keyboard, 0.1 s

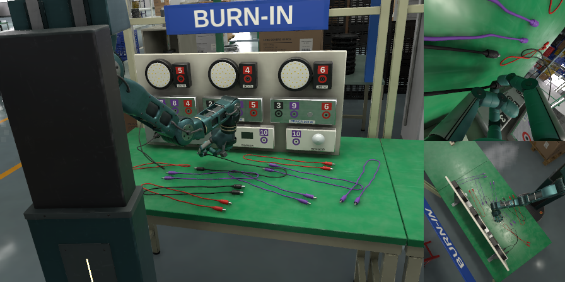R -69 623 1357, -65 70 30, -63 -72 30, 23, tips 0 30 106, 13 8 150, -12 7 149. Base. Camera 676, -3 39 92, 100 7 0

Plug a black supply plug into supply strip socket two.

> a13 r4 s2 i1 e5 j2 x15
